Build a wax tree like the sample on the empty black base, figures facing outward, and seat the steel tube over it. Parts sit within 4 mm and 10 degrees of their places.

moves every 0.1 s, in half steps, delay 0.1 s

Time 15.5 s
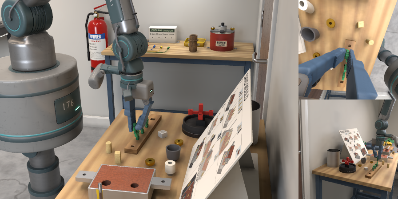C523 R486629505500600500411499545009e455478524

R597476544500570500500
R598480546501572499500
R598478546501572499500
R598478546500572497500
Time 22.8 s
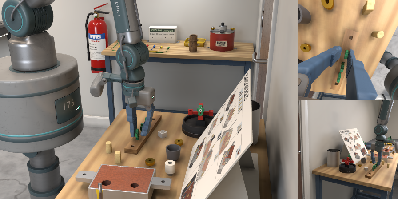C523 R485640513499600500405499532020e462484526

hold
R499498501500500500488
hold
hold
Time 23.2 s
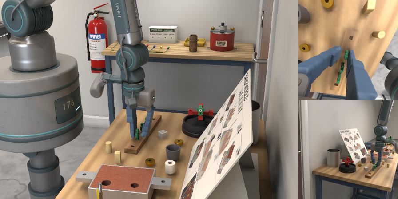C523 R485640513499600500405499532020e462484526

hold
hold
hold
R500468503500504500497
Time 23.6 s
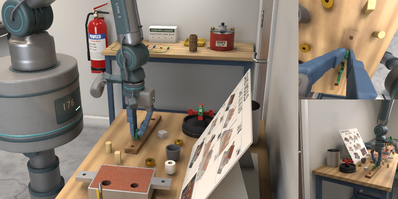C523 R485640513499600500405499532009e463484526

R504440504500512500500
R519436512500540500500
R537450520500570500500
R548468524500586500500
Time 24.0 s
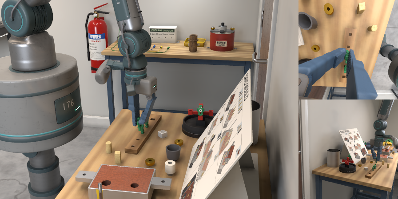C523 R488630514500600500414499552008e457478530

R550482525500592500500
R550486525501594499500
R548486524501592499500
R548486524500592500500
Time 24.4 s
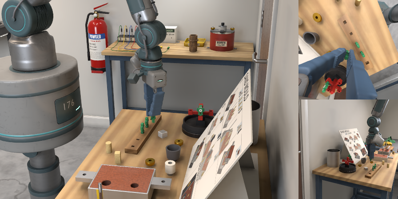C523 R500626519499600500467499595008e459477536

R548486524500594500500
R548486526500592497500
R547486525500592497500
R548486524501592499500
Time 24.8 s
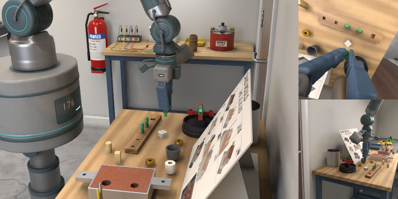C523 R510623525499600500536500593008e462478541

R548486524500592500500
R548486524499592499500
R547486525499592499500
R548486524501594499500
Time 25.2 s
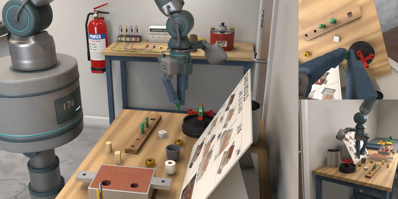C523 R522621530499600500588501547008e466480544

R547490522501588499500
R535504517499568499500
R521516511499546499500
R510512505500522497500
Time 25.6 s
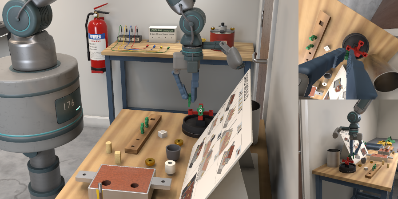C523 R531621534499600500600501491008e470483547

R501504501501506499500
R497496500500500500500
hold
hold
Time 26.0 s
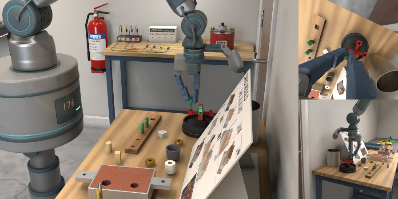C523 R532622535499600501599501484008e471485547

hold
R497500500
R494502500
R494506500
R496506501
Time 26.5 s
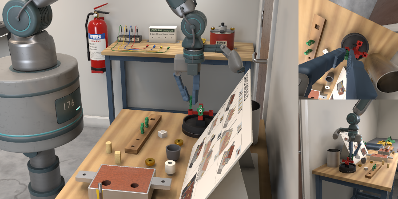C523 R531623535500600501599501485008e471485547

R496506501
R497506500
R497506500
R497506500
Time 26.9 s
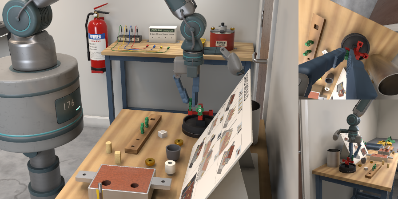C523 R531625535499600501599501485008e472486547

R497506500
R499506499
hold
hold
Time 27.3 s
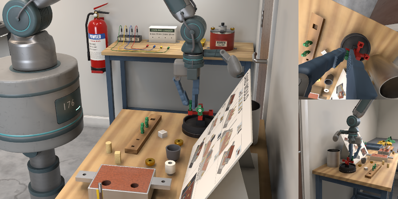C523 R531626535499600501599501485008e473487547

R497498500
hold
hold
hold
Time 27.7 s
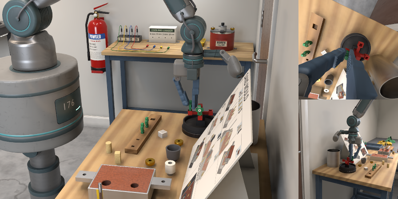C523 R531626535499600501599501485008e473487547

hold
R499498501500500500504
hold
R499498499
hold
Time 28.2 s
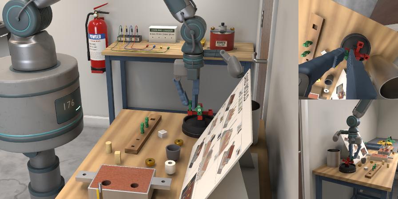C523 R531626535499600501599501485012e473487547

hold
R497498500
hold
hold
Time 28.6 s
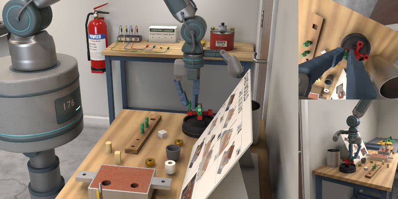C523 R531626535499600501599501485012e473487547

R500484500
R499464499
R494438497
R483426496500502500500
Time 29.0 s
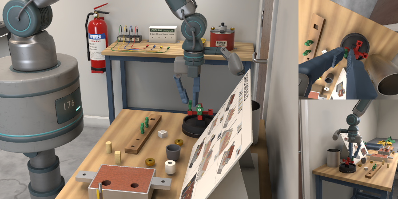C523 R532623535499600501599501485012e472485547

R457446488500506500500
R432480478500508500507
R422516474500510500500
R420538475500510500500
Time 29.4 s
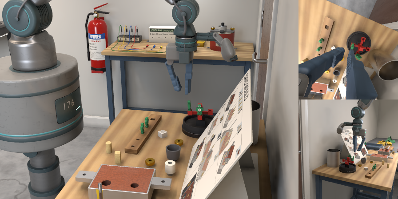C523 R523613532500600500598500481012e462476547

R422550476499510501500
R422550476499510501500
R422548476500508500500
R423546478501508501500
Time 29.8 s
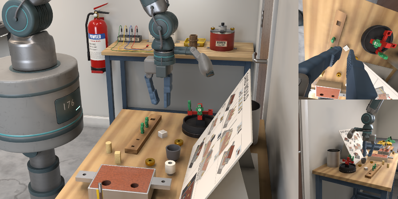C523 R506623527500600500596500473019e461476542

R437538481501508501500
R455526487499506501500
R476512495
hold
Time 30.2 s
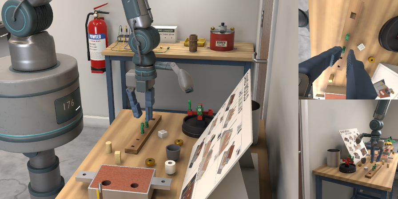C523 R493631522500600501595500468019e461478536

hold
hold
R499516501
R496532501500498500500
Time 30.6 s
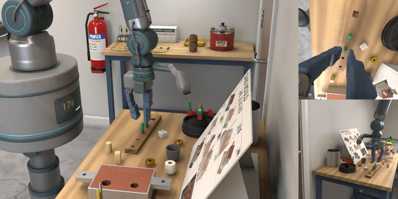C523 R492632522499600500595501468019e461479536

R494538503
R494530503
R494516503
R496504501
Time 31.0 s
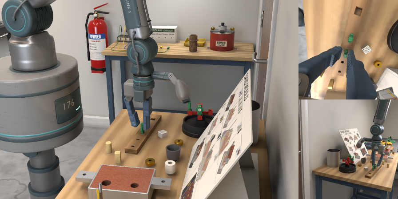C523 R492639523499600500595501469019e466484534

hold
R499498501500500500489
hold
hold
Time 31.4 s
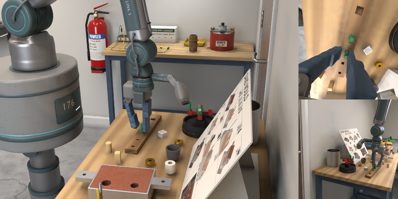C523 R491640523499600500595501469019e467485534

hold
R497498500501500499497
hold
hold
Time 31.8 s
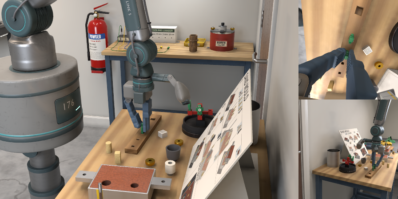C523 R491640523500600501595501469008e466485533

hold
R499468501
R501436501
R514414503
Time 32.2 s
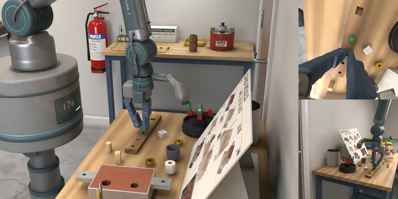C523 R491638523500600501595501469008e465483534

R534410507499496501500
R562428511499494501500
R584450515500494500500
R598468516500492500500
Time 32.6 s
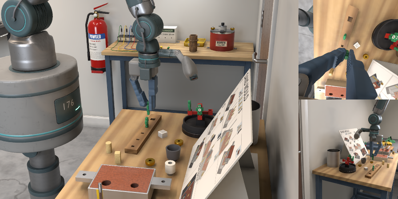C523 R499620524500600500596500471008e456473541

R603478518500490500500
R601480519501492499500
R601480519501492499500
R600482517500492497500
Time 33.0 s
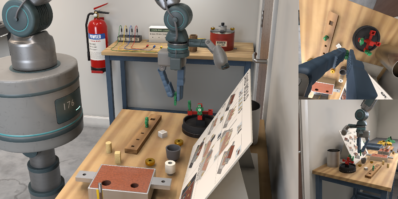C523 R521615528499600500597501477008e463477545

R597488517500492497500
R584506515500494497500
R567526512500494497500
R538540506
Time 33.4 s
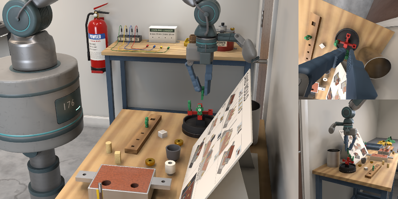C523 R543614531499600500598501483008e473487547

R514542501
R500524500
R497506500
hold
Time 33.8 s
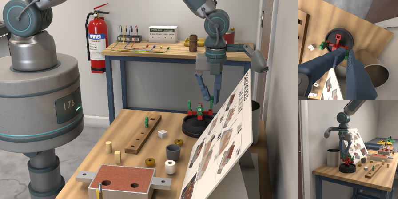C523 R548622532499600500599501484008e478494547

R497498500500500500500
hold
hold
hold
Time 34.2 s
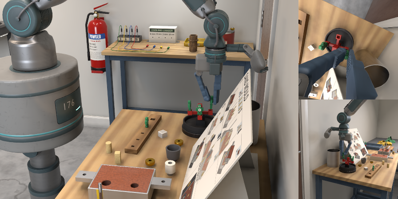C523 R548622532500600500599501484008e478494547

R497498497
R497502497
R497504500
R499506501
R500506500
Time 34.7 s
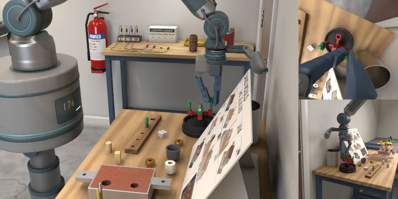C523 R548623532499600500599501484008e479494547

R499506499
R499504499
R497506500
R497506500
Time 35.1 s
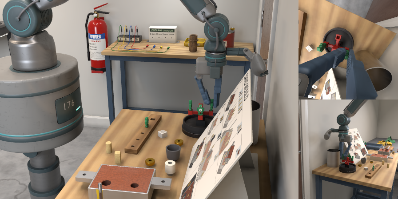C523 R548625532500600500599501484008e479496546

R497506500
hold
hold
hold
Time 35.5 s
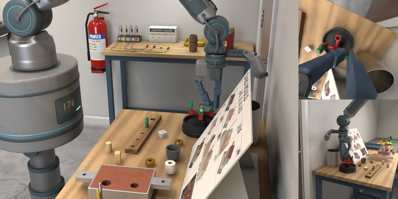C523 R548626532500600500599500484008e480497546

hold
hold
R497498500500500500505
R497498500500500500504
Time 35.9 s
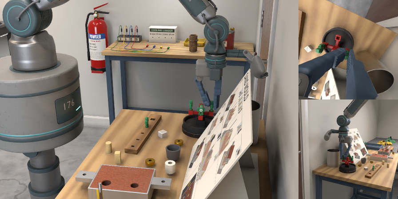C523 R548626532500600500599500484008e480497546

hold
hold
hold
hold
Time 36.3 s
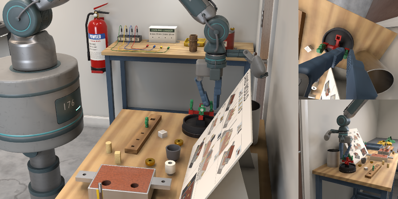C523 R548626532499600500599501484012e480497546

hold
hold
hold
hold
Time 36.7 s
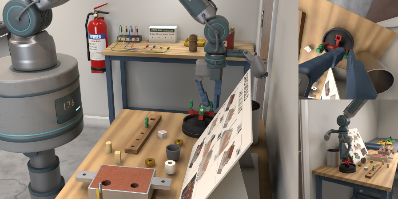C523 R548626532499600500599501484012e480497546

R497480500
R497458500
R492430500
R477416499
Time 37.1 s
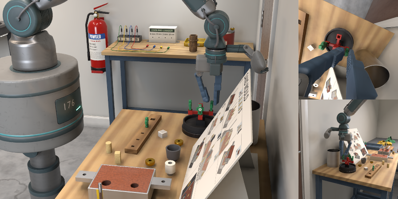C523 R548621532499600500599501484012e478494547

R448438499500504500500
R416474500500508500507
R402506500500510500500
R401522501501508501500
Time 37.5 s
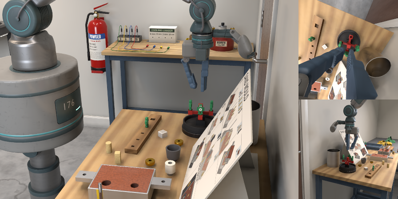C523 R535611532500600500598500480014e468482548

R402532502501508501500
R402534502499508501500
R401534501499508501500
R404534501501508501500
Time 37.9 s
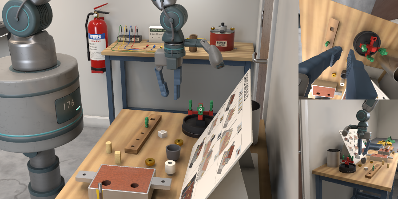C523 R514618533500600500597500474019e462476547

R415538502501508501500
R429544502500506503500
R453546502499504501500
R477542502500502500500
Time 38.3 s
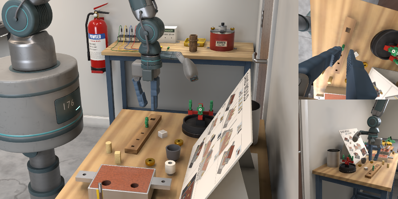C523 R497627533500600500595500469019e460475544

R492522500
R497506500
hold
hold
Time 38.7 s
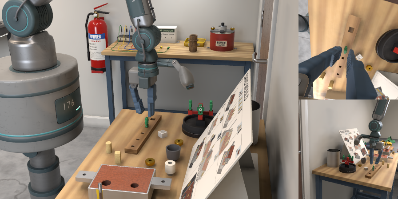C523 R495632533500600500595500469019e463478543

hold
hold
hold
hold
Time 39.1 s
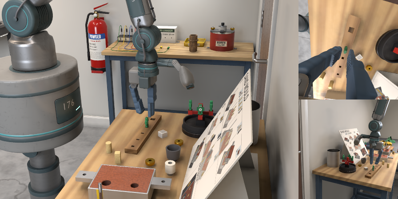C523 R496632533500600500595500469019e464478543

hold
hold
hold
hold
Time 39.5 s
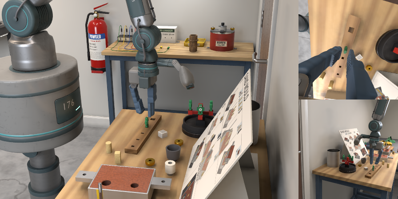C523 R496632533500600500595500469019e464478543

hold
R497500500
R496514501
R496530501
R494536503
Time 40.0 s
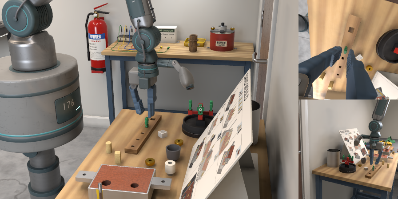C523 R495633533500600500595500469019e464479543

R494532503
R494518503
hold
hold
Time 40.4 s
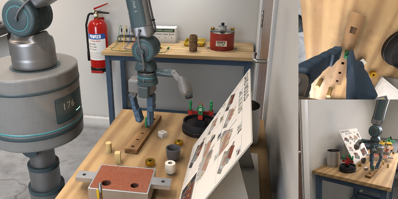C523 R495640533500600500595501469019e469484541

R500496500500498500489
hold
R497498500500500500500
hold
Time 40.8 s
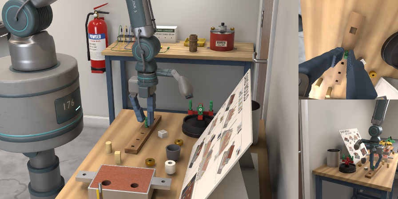C523 R495640533500600500595501469009e469484541

R497498500500500500497
hold
hold
R499470501
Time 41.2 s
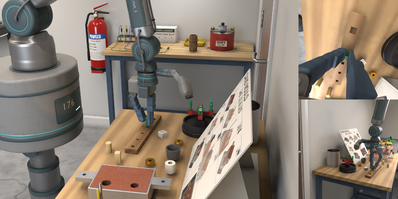C523 R495640533499600500595501469008e469484541

R504442502500494500500
R525426507500470500500
R549426512500444500500
R569434516500426500500
